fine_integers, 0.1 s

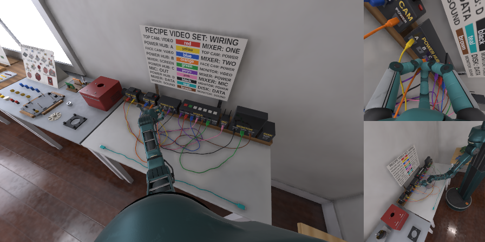R 728 -79 105, 65 -64 -42, -47 -76 44, 1, tips 0 -13 152, 0 0 146, -11 7 152. Base. Head -18 50. Camera 104 -23 734, 61 -20 -76, -30 -95 0
72829,-7926,10512,21871,-2993,11331,61,0,-1254,15169,11,7,14640,-1139,657,15197,0,0,0,-3085,8693

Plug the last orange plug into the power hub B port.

74284,-8095,8485,22234,-2154,11598,1513,0,949,13800,-1560,-894,13282,1686,-999,13032,-19,0,-4,-3083,8693
